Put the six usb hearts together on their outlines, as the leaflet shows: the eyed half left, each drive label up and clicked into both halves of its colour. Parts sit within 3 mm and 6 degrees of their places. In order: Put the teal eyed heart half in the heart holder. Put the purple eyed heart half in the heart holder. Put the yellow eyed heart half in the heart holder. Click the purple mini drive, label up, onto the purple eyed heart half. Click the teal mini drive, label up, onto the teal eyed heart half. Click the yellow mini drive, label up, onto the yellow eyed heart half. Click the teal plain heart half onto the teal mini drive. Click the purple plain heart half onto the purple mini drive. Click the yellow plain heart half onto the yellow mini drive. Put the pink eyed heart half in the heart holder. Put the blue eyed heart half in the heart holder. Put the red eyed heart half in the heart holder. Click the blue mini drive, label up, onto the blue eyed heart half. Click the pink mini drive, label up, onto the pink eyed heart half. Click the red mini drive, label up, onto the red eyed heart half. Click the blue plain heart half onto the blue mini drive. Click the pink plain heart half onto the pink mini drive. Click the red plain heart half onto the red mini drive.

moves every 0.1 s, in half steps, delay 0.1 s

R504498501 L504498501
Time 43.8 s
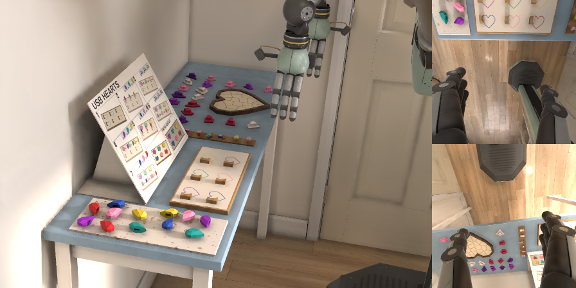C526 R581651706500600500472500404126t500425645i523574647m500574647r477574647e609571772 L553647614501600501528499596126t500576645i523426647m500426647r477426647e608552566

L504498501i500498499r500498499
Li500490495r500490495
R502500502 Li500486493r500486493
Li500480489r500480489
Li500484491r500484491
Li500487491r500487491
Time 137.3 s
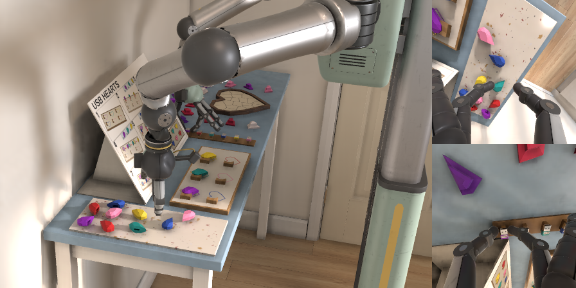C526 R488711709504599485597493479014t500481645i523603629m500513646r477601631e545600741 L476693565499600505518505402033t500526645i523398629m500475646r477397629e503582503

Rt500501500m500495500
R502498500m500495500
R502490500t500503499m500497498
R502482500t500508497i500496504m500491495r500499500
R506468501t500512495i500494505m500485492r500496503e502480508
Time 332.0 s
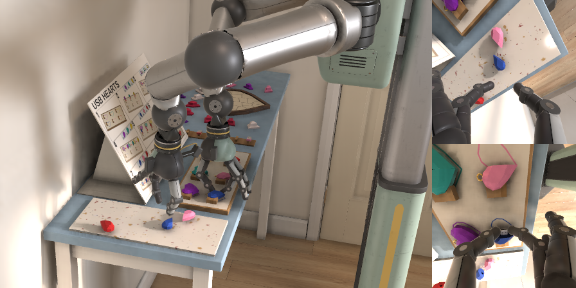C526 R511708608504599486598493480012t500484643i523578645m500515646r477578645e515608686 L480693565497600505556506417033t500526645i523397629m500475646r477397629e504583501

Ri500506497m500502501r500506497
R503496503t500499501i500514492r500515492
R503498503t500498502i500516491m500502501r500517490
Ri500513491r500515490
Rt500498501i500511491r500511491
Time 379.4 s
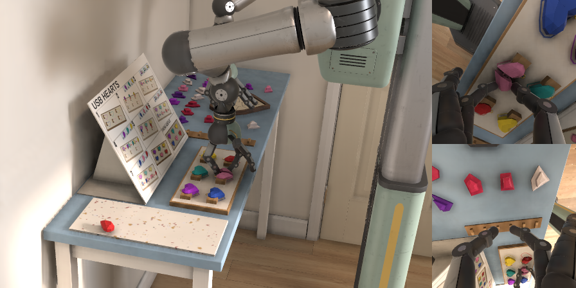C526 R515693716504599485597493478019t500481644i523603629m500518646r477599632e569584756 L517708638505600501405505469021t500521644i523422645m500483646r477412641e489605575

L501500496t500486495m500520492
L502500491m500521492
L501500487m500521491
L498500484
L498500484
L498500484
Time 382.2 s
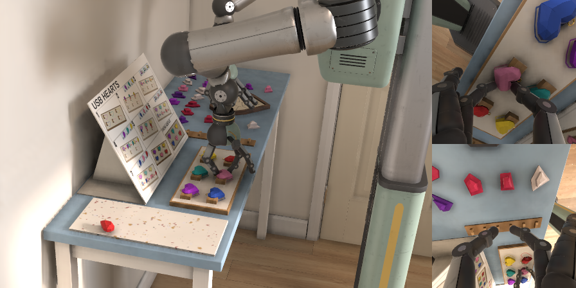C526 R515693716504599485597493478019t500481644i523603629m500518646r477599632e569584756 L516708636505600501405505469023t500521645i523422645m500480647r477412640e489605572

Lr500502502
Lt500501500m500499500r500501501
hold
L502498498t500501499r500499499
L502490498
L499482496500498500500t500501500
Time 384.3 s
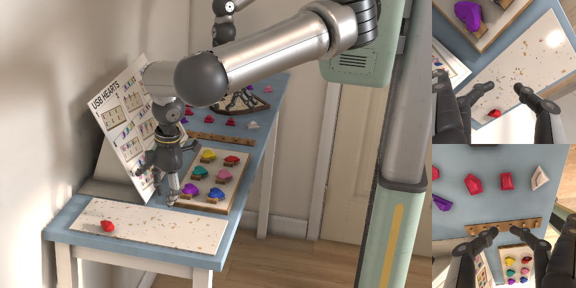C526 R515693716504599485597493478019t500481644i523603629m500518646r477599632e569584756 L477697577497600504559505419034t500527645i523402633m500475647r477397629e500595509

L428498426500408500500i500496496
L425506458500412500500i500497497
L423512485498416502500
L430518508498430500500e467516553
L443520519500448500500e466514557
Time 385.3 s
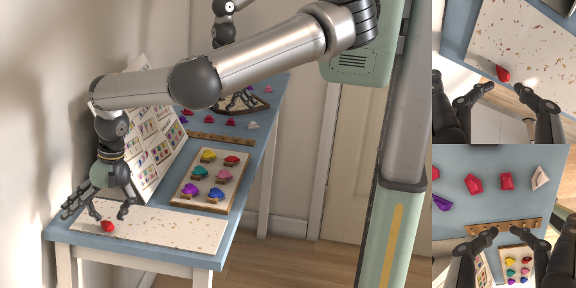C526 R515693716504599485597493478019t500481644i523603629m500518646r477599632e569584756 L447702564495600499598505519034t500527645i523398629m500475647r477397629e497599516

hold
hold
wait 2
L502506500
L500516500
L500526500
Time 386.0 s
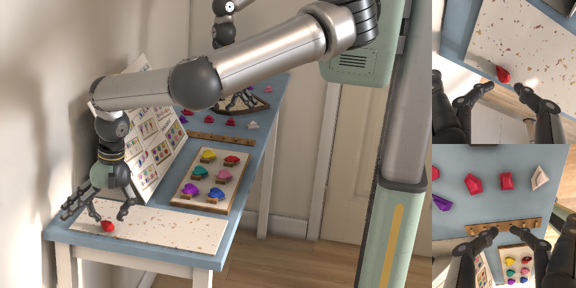C526 R515693716504599485597493478019t500481644i523603629m500518646r477599632e569584756 L447703564495600499598505519034t500527645i523398629m500475647r477397629e497599516

L500532502500502500500t500498500m500502500
L502526502t500495500m500505500
L500512500m500505500
L502504498t500495500m500505500
Lt500495500m500505500
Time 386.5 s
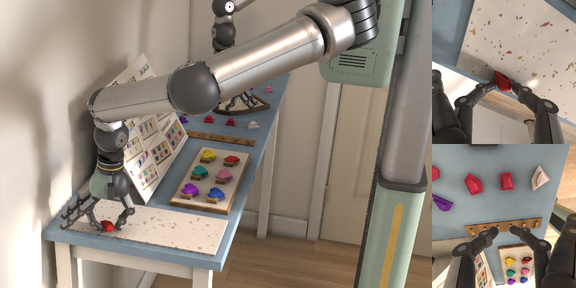C526 R515693716504599485597493478019t500481644i523603629m500518646r477599632e569584756 L447710565495600499598505518026t500523645i523398629m500479647r477397629e497603519

Lt500499500m500502500
Lt500497499i500501501m500507498r500501501
Lt500495498i500506505m500511496r500505504
Lr500508507
Lt500493498i500506505m500511496
Li500506505r500506505
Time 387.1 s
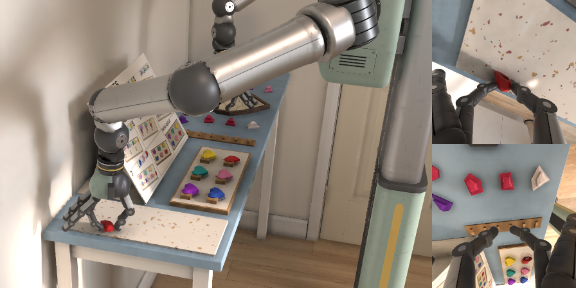C526 R515693716504599485597493478019t500481644i523603629m500518646r477599632e569584756 L447710565495600499598505518022t500521645i523403633m500481646r477402633e497603518

Li500507505r500507505
Lt500492498i500507505
Li500507504m500512496r500504503
L502492500i500507504r500504502
L502482500i500507504
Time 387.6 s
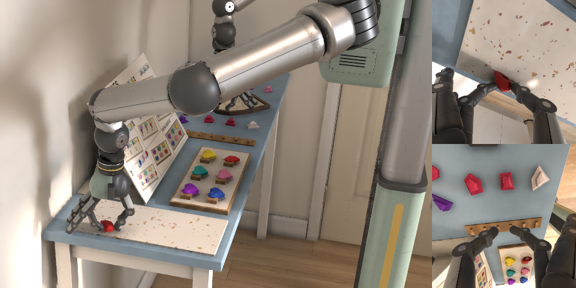C526 R515693716504599485597493478019t500481644i523603629m500518646r477599632e569584756 L447710565495600499598505518022t500521645i523412640m500481646r477410639e497603518

L505468497500502500500t500492497i500507504m500513496r500502501
L510458491500506500500i500506503r500504502
L523454476500518500500t500491497r500505503
L539456462500530500500m500514495
L556462458502544500500t500491497i500502501m500515495r500504502
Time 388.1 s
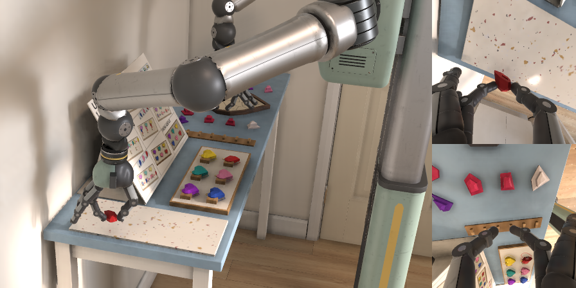C526 R514693716504599485597493478019t500481644i523603629m500518646r477599632e569584756 L450700561495600499600505508022t500521645i523420644m500481647r477416643e499599513

L567472468502556500500t500490497m500517494e535470445
L569484498500564500500t500489496
L565490532500566498500r500501500
L561498568500568498500r500502500
L558502593500568498500
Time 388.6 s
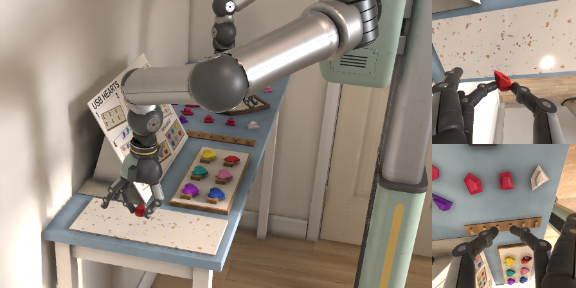C526 R515693715504599485597493478019t500481644i523603629m500518646r477599632e569584756 L468695561495600503588506453021t500520645i523422645m500482647r477420644e506593501

L556504602498566498500r500502501
L557502604500566500500e455512572
L557502604500566500500e456510576
L559504605500568500500e457514588
L557504604500568500500e461516591
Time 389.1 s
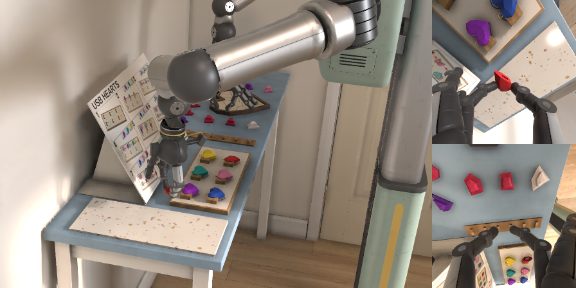C526 R515693716504599485597493478019t500481644i523603629m500518646r477599632e569584756 L483696590498600504542505409021t500520645i523422645m500482647r477422645e496596516

L554502602500566500500e467514596
L554502602500566500500e472512603
L557504606502568500500e473496615
L559504603502566498500e479484622
L556502602500566500500e489488624
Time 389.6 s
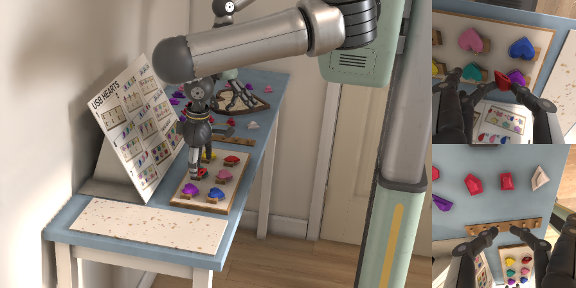C526 R515693716504599485597493478019t500481644i523603629m500518646r477599632e569584756 L499697619501600505479505402021t500520645i523422645m500482647r477422645e487599545

L556502602500568500500
L556504600500566500500
L556502602500566500500
L558504602502566500500
L553506597502562500500
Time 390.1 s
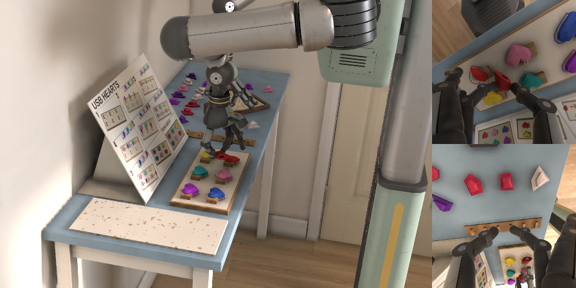C526 R515693716504599485597493478019t500481644i523603629m500518646r477599632e569584756 L514698648504600503424505435021t500520645i523422645m500482647r477422645e488598578

L548512585500556500500
L537520563500544500500
L526528543502530500500
L513530522502516500500
L503526505
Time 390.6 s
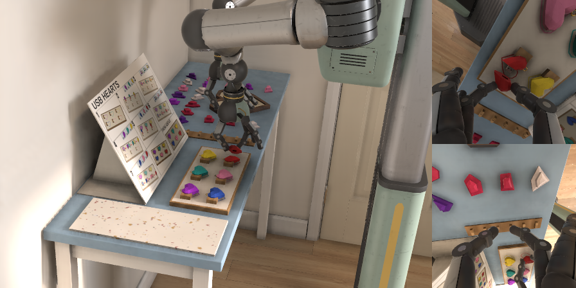C526 R515693716504599485597493478019t500481644i523603629m500518646r477599632e568584756 L524704667505600502404506471021t500520645i523422645m500482647r477422645e498600602

L502518498
L502510498
hold
hold
hold
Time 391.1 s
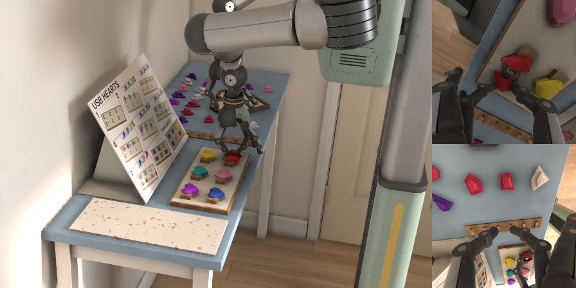C526 R515693716504599485597493478019t500481644i523603629m500518646r477599632e568584756 L524708667505600502404506472021t500520644i523422645m500482647r477422645e500602603

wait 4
L501500496
L501500494
L498500490500498500500
L497500486500496500500
L497500486
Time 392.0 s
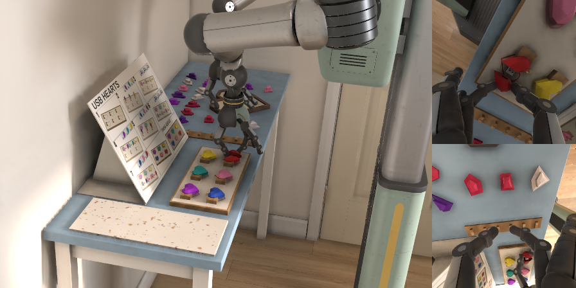C526 R515693716504599485597493478019t500481644i523603629m500518646r477599632e568584756 L524708667505600502404506472021t500520644i523422645m500481647r477422645e499602602

L497500486
L497500486
L497500488
L500500490
L500500492
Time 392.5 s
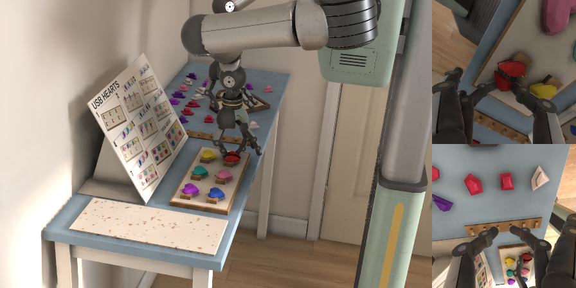C526 R515693716504599485597493478019t500481644i523603629m500518646r477599632e568584756 L523708664505600502405506471021t500520644i523422645m500481647r477422645e498602600

hold
L499500494
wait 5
L498500492t500487495m500522491
L499500488t500486495
L499500486m500523491
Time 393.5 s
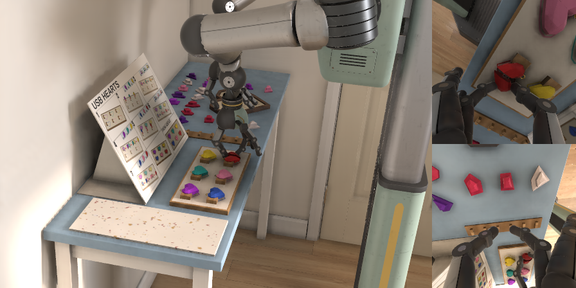C526 R515693716504599485597493478019t500481644i523603629m500518646r477599632e568584756 L523708663505600502405506471021t500520644i523422645m500482647r477422645e497602599

L498498484
L496498482
L496500482
L497500478
L496500474
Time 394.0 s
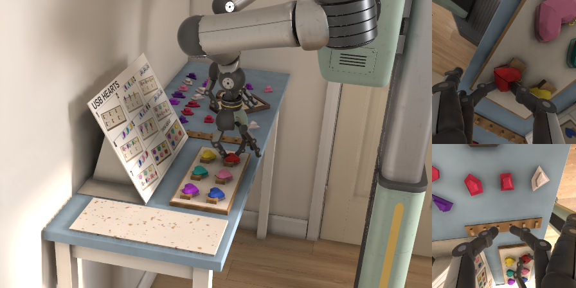C526 R515693716504599485597493478019t500481644i523603629m500518646r477599632e569584756 L522708661506600503405506471021t500519644i523422645m500481647r477422645e496602597

L496500472
L496500474
L496502474
hold
L499502480
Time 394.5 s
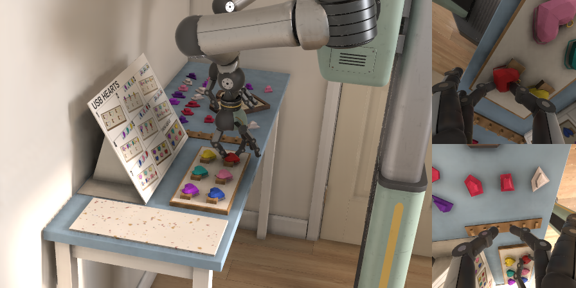C526 R515693716504599485597493478019t500481644i523603629m500518646r477599632e568584756 L522707661506600504405507470021t500518644i523422645m500479647r477422645e495602595

L501502485
L502502491
L503502495
L501502496
hold
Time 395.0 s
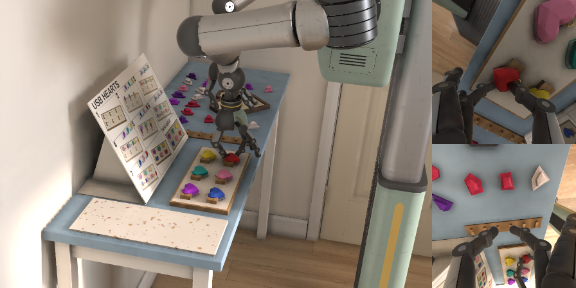C526 R514693716504599485597493478019t500481644i523603629m500518646r477599632e568584756 L522707661505600503405506470021t500518644i523422645m500480647r477422645e496602596

hold
L503500493
hold
hold
hold
L501500496t500493498m500513496
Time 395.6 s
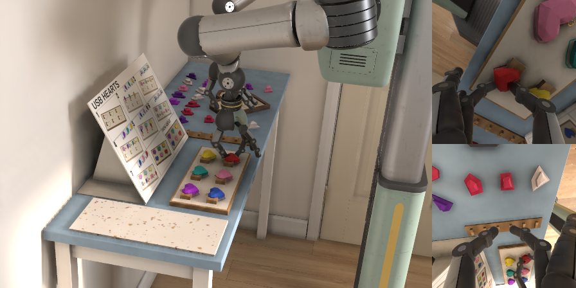C526 R515693716504599485597493478019t500481644i523603629m500518646r477599632e568584756 L522708661505600502405506470021t500519644i523422645m500480647r477422645e496602597

L500500498t500499500m500501500
L500498498t500501500m500499500
hold
L502498498t500501500m500500499
Lt500501500m500500499
Lt500502500m500499500
hold
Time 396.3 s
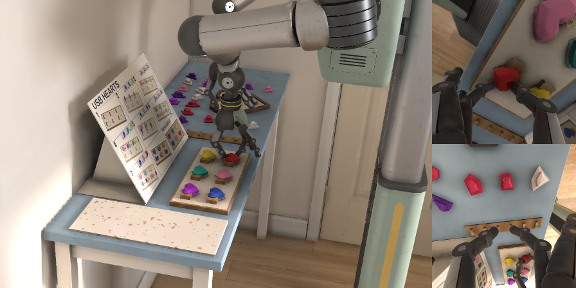C526 R515693716504599485597493478019t500481644i523603629m500518646r477599632e568584756 L522707661505600502405506470025t500521645i523422645m500478647r477422645e496602597

hold
L502490498t500500499i500498499r500498499
L501482496t500501500m500499500
L497472488t500505500i500491495m500496500r500491495
L494464475t500509500i500486492m500493499r500485491
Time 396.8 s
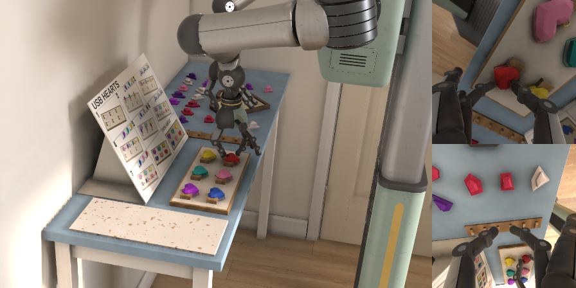C526 R515693716504599485597493478019t500481644i523603629m500518646r477599632e569584756 L522706661505600502405506471027t500522644i523421645m500477647r477421645e496601597

L487458454t500512500i500482489m500490499r500484490
L478460431t500513500i500485490m500489499r500485490
L471468408t500511500i500490492m500491500r500489492
L465472393i500495495m500494500
L464474387i500497497r500496497e473472393
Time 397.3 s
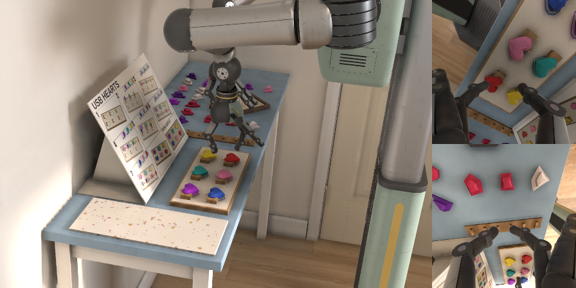C526 R515693716504599485597493478019t500481644i523603629m500518646r477599632e568584756 L517696646505600502405505470053t500535645i523401632m500465647r477402633e488595582

L463474385i500498498e481468390
L464478387r500499499e489466388
L464480387
L463482383i500495496
L463486385r500497497
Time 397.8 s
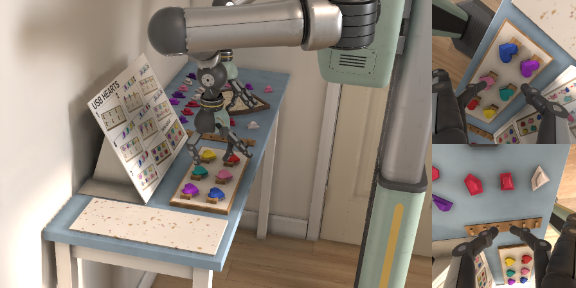C526 R515693716504599485597493478019t500481644i523603629m500518646r477599632e569584756 L506690615505600502405506470059t500539645i523403634m500462647r477399631e484586550

L463492383
L463494383r500496496
L463494383i500498498e547478391
L463494385e551476402
L468494398
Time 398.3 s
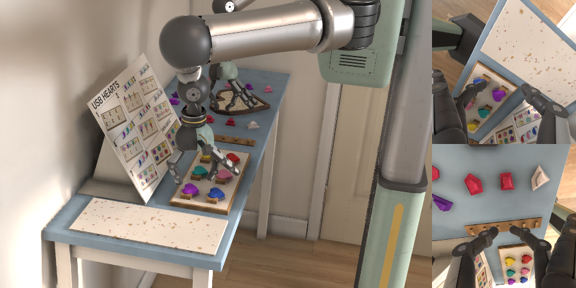C526 R515693716504599485597493478019t500481644i523603629m500518646r477599632e569584756 L496687584505600502405506471059t500539645i523399630m500462647r477400631e493581517

L474496414i500498498
L482498439i500497497
L490498463
L496498482
hold
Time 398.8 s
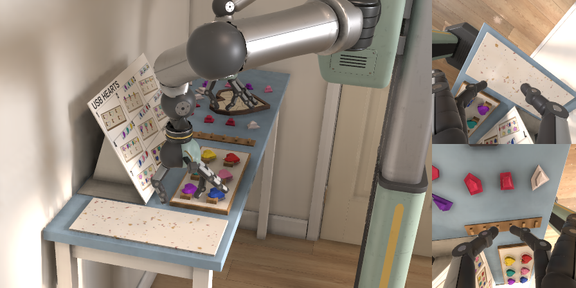C526 R515693715504599485597493478019t500481644i523603629m500518646r477599632e569584756 L489687563505600502405506471059t500539645i523399631m500462647r477400632e505579500

L500498500
hold
L502498500
hold
hold
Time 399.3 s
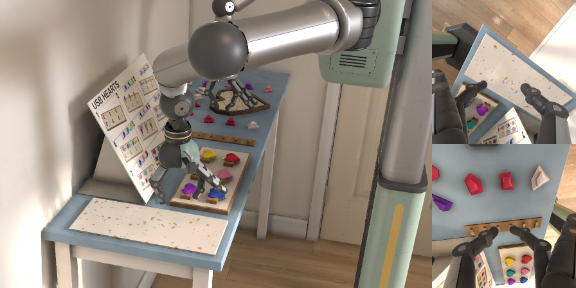C526 R515693716504599485597493478019t500481644i523603629m500518646r477599632e569584756 L489687563505600502405505470059t500539645i523399631m500462647r477400632e505579500

hold
hold
hold
hold
hold
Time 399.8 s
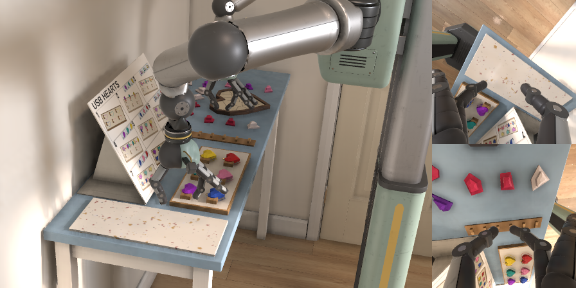C526 R515693716504599485597493478019t500481644i523603629m500518646r477599632e569584756 L489686563505600502405505470059t500539645i523399631m500462647r477400632e505579500

done
